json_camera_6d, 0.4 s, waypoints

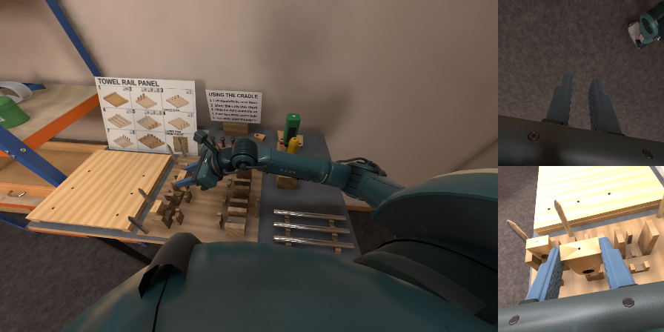R -190 31 492, -86 28 43, 10 -73 68, 41. L -481 227 284, 0 68 73, 90 31 -29, 20. Base. Head -20 48. Camera 529, 0 -67 -74
{"right": {"position": [-0.190, 0.031, 0.492], "rotation": [-0.500, -0.623, -0.601, 0.098, -0.730, 0.676], "gripper": 0.041}, "left": {"position": [-0.481, 0.227, 0.284], "rotation": [0.427, -0.663, 0.615, 0.904, 0.314, -0.289], "gripper": 0.020}, "base": [0.000, 0.000, 0.000], "head": [-0.348, 0.836]}

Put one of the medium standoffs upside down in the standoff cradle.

{"right": {"position": [-0.215, 0.032, 0.499], "rotation": [-0.503, -0.620, -0.602, 0.097, -0.733, 0.673], "gripper": 0.031}, "left": {"position": [-0.481, 0.227, 0.284], "rotation": [0.427, -0.663, 0.615, 0.904, 0.314, -0.289], "gripper": 0.020}, "base": [0.000, 0.000, 0.000], "head": [-0.348, 0.836]}
